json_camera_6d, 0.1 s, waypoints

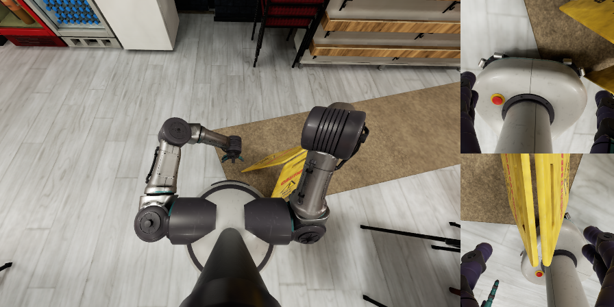R 315 -27 607, -2 37 93, 52 80 -31, 67, tips 0 -40 96, 8 39 97, -8 39 97. L 12 33 751, -1 37 93, 100 0 1, 83, tips 0 50 96, 8 -49 97, -8 -49 97. Camera 1239, 2 -37 -93
{"right": {"position": [0.315, -0.027, 0.607], "rotation": [0.855, -0.474, 0.209, 0.517, 0.797, -0.310], "gripper": 0.067, "thumb": [0.000, -0.040, 0.096], "index": [0.008, 0.039, 0.097], "middle": [-0.008, 0.039, 0.097]}, "left": {"position": [0.012, 0.033, 0.751], "rotation": [-0.001, -0.928, 0.372, 1.000, 0.003, 0.010], "gripper": 0.083, "thumb": [0.000, 0.050, 0.096], "index": [0.008, -0.049, 0.097], "middle": [-0.008, -0.049, 0.097]}}

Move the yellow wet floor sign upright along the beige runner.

{"done": true}
